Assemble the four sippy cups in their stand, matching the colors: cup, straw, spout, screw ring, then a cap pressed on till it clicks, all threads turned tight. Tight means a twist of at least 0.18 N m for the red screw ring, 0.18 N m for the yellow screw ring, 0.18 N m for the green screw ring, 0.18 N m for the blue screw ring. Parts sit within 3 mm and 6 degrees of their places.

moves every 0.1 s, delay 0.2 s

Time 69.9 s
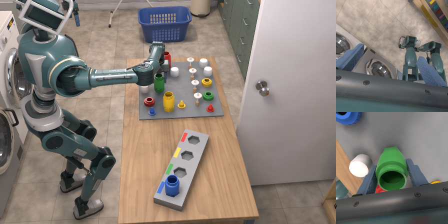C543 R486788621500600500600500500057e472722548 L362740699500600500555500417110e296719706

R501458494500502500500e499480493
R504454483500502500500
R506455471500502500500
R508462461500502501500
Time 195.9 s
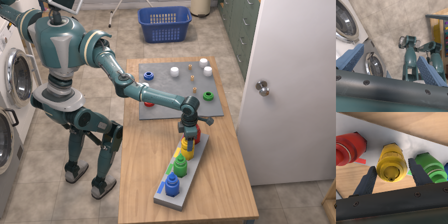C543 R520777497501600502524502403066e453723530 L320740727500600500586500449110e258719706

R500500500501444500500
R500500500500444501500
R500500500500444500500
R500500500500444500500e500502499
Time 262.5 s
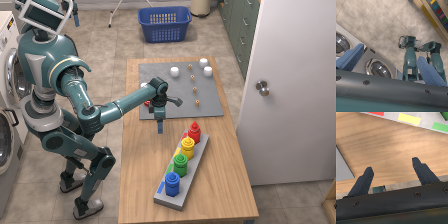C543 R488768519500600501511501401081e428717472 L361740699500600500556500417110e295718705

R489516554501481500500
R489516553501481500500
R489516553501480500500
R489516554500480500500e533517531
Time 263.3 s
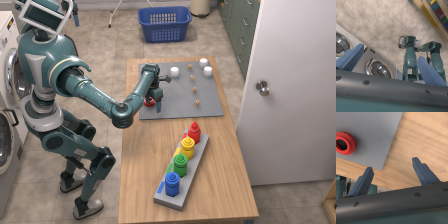C543 R479781564500600500563500423081e453729491 L361740699500600500556500417110e295718705

R490515549501480500500
R491514542500480500500
R494511531500481500500
R496507520500481500500
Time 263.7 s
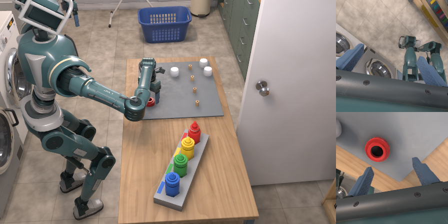C543 R474788586500600500583500444081e464737509 L361740699500600500556500417110e295718705

R498503510501486500500
R499501504501493500500
hold
hold
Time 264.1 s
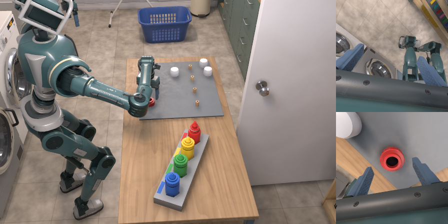C543 R473791593500600500594500465081e467740518 L361740699500600500556500417110e295718705

R500507500
R500514499
R500520499e499503499
R501521499500500500483
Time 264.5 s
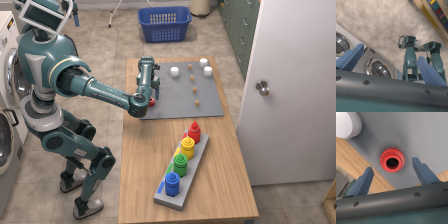C543 R473793593500600500594500465081e466741518 L361740699500600500556500417110e295718705

R501517500
R500512500500500500476
hold
hold
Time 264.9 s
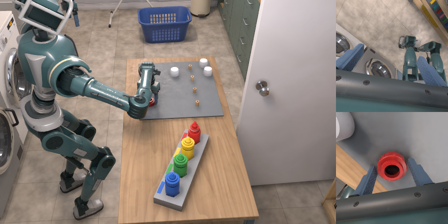C543 R473800593500600500594500465061e466743518 L361740699500600500556500417110e295718705

hold
R501493498500492500500
R504483495500485500490
R510475487500481500500
R517472478499481500500
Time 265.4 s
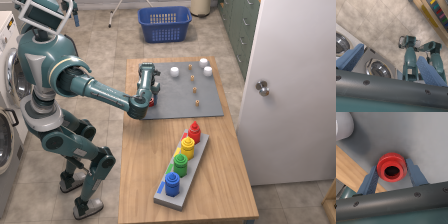C543 R473800593500600500595500469056e466743518 L361740699500600500556500417110e295718705

R524472470499481500500
R528473464499481501500
R529474462500481501500
R529475462500481500500
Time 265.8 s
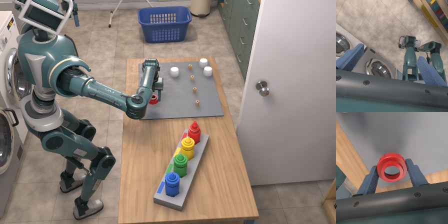C543 R480789584500600500600500496056e465736511 L361740699500600500556500417110e295718705

R529475462499481500500
R530475462499481500500
R530475462499481501500
R530475461499481500500
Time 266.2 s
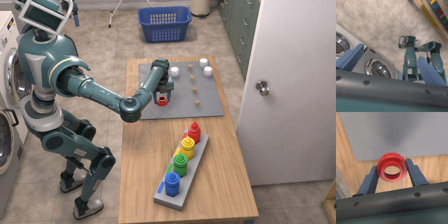C543 R492778568500600500597500524056e460731500 L361740699500600500556500417110e295718705

R529475462500481500500
R529475462500481500500
R530477461499481501500
R531480460499481501500
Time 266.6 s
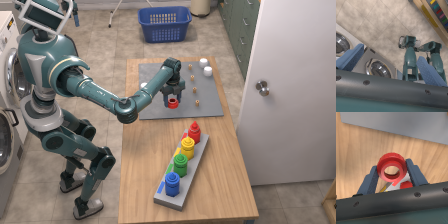C543 R505767552500600500587500550056e457727495 L361740699500600500556500417110e295718705

R532488459499481500500
R531495460499480500500
R528501464499480500500
R523504470499481500500
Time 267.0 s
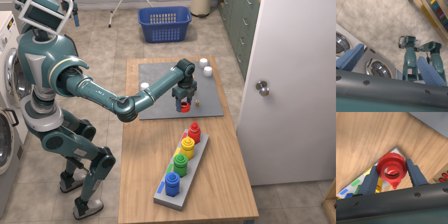C543 R518759535499600501570500571056e457725495 L361740699500600500556500417110e295718705

R517505479500481500500
R511505488500482500500
R505503494499488500500
hold
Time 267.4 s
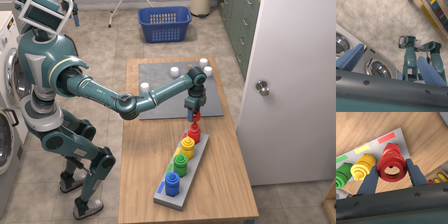C543 R527760522499600500547500588056e459724498 L361740699500600500556500417110e295718705

hold
hold
R499503500502500499500
R499507500503500498500
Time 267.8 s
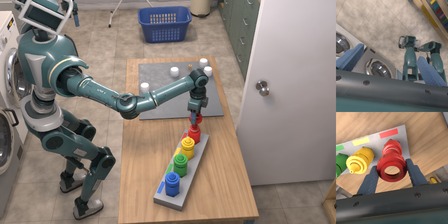C543 R529761521500600499538501593056e459724499 L361740699500600500556500417110e295718705

R499513499
R499519500501500500500
R500523500
R500524500
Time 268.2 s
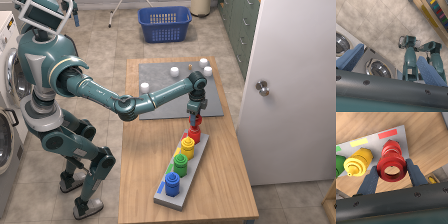C543 R528764520502600502538497593056e458725496 L361740698500600500556500417110e295718705

R500519500
R500513499
R500506500
R500502500
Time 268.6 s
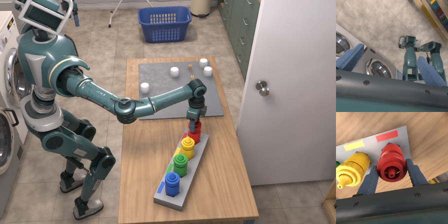C543 R528773521501600502538497592056e457728495 L361740699500600500556500417110e295718705

hold
hold
R500501500500511500500
R500501500500525500500
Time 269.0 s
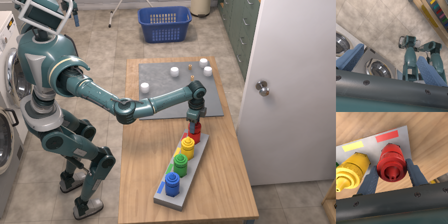C543 R528774520501600502538497592056e457728495 L361740699500600500556500417110e295718705

R500502500500538500500e500496499
R500502500501547500500
R500501500501552500500
R500501501501553500500
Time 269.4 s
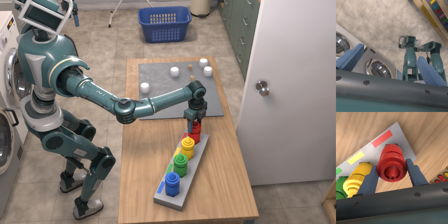C543 R528774520502600502572497570056e457727495 L361740699500600500556500417110e295718705

R500502501501552500500
R500501501501552500500
R500501501501553501500
R500502501501553501500
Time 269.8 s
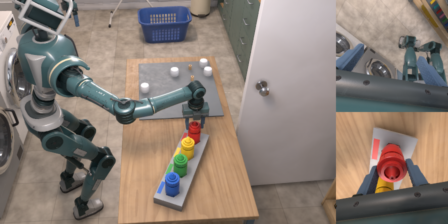C543 R528774520502600502600498501056e456727495 L361740699500600500556500417110e295718705

R500501501501552500500
R500501501501552500500
R500501501502553500500
R500501501502553500500
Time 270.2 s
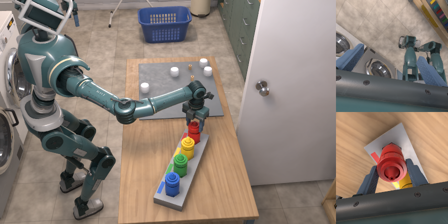C543 R528775520501600502573500431056e457728495 L361740699500600500556500417110e295718705

R500501501501552500500
R500501501501552500500
R500501501501553500500
R500501501502553500500
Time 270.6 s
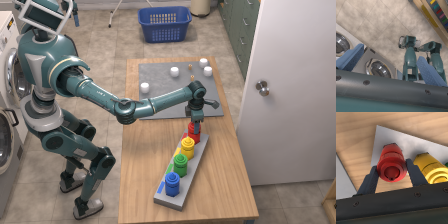C543 R528775520501600502505502400056e457728495 L361740699500600500556500417110e295718705

R500501501501552499500
R500501501501551499500e499498498
R501501501501543500500
R501501501501531500510
